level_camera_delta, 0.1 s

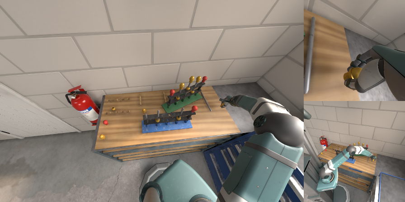R 580 690 451, 0 100 1, 56 -1 83, 15, tips 15 29 124, 24 60 125, 7 59 125. Base. Head 53 54. Camera 763, 0 81 58, 100 0 0

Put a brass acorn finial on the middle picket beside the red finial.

R462467490500495500486t501516495i498492497m499492496 B500500500
